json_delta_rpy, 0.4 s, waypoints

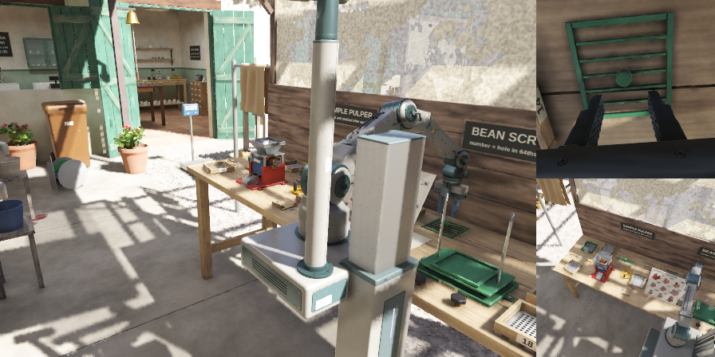R 50 -650 73, 0 0 -100, -100 -5 0, 45. Base. Camera -671 696 652, 78 -54 -31, -56 -83 0

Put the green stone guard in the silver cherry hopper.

{"arm": {"position": {"x": 1.0, "y": -10.4, "z": -53.7}, "rotation": {"roll": 0.3, "pitch": -0.3, "yaw": 0.0}}, "base": {"forward": 0.1, "left": 0.0, "turn_left": 0.0}}
